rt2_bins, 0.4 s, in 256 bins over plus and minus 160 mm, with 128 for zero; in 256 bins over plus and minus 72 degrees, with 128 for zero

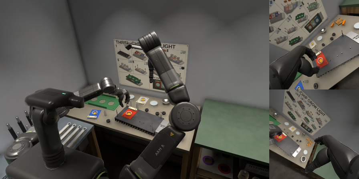R 558 -178 469, 0 0 -100, 100 0 0, 96, tips 15 -12 123, 21 106 124, 4 106 125, -13 107 122, -28 104 102. L 642 61 175, 0 -1 -100, -98 17 -1, 29, tips 15 -25 124, 24 -68 125, 6 -69 125, -10 -41 66, -22 -39 59. Base. Camera -189 -427 896, 76 37 -54, 40 -92 -7

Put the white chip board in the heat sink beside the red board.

0 130 126 127 128 128 128 0 128 128 128 128 128 128 128 128 128 128 128 128 128 128 128 130 127 127 128 128 128 179 128 128 128 128 128 128 128 128 128 128 128 128 128 128 128 175 84 128
